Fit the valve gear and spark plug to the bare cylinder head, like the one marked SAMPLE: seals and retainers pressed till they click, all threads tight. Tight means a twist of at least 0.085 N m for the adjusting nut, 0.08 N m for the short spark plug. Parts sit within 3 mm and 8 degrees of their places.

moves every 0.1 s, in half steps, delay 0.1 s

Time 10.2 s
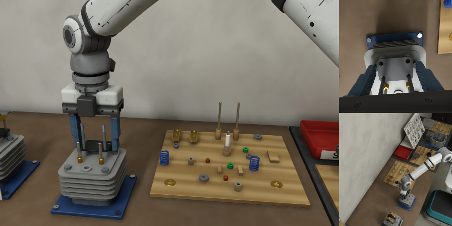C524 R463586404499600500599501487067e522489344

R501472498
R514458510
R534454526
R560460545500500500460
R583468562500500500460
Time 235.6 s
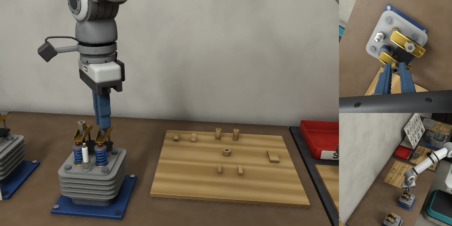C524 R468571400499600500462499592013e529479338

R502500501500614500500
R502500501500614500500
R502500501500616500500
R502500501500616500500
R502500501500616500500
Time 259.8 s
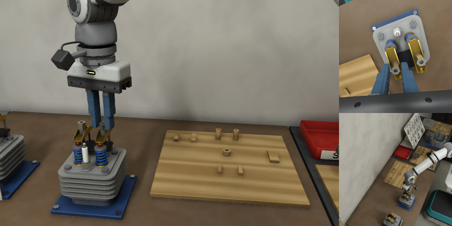C524 R468572400499600500404499528019e528479338

R500500500500474500500
R500498500
R500498500500508500500
R500498500500546500500
R500498500500590500500
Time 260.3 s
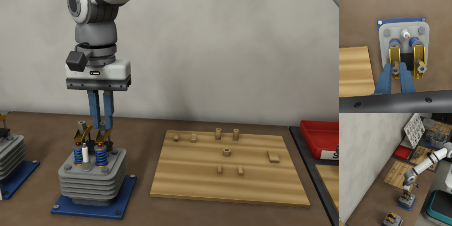C524 R468572400499600500401499513013e528479338

R500498500500612500500
R500498500500614500500
R500498500500614500500
R500498500500616500500
R500498500500616500500
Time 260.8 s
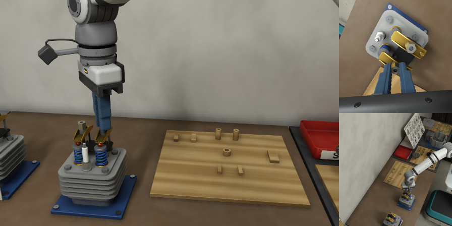C524 R468572400499600500459499591013e528479338

R500498500500614500500
R500498500500614500500
R500498500500616500500
R500498500500616500500
R500498500500614500500
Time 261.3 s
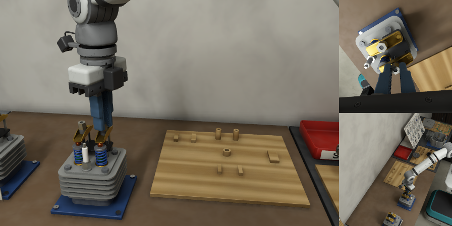C524 R468572400499600500560500580013e528479338

R500498500500614500500
R500498500500616500500
R500498500500616500500
R500498500500614500500
R500498500500614500500
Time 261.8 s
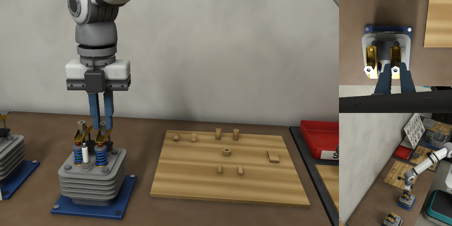C524 R468572400499600500599501487013e528479338

R500498500500616500500
R500498500500616500500
R500498500500616500500
R502498501500616500500
R502498501500616500500
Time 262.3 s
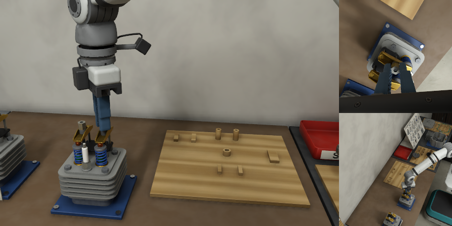C524 R468572400499600500537501407013e528479338

R500498500500616500500
R500498500500608500500
R500498500500570500500
hold
R502500501500508500500
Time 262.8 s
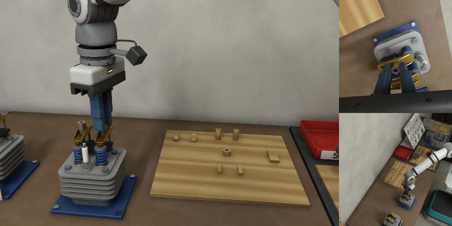C524 R468572400499600500458500409014e528479338

hold
hold
R500500500500502500510
R500500500500502500507
hold
hold
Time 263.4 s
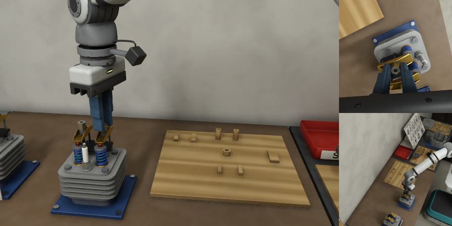C524 R468572400499600501456500410021e528479338

R500496500
R500482500
R500464500
R492438498
R484418498500500500519
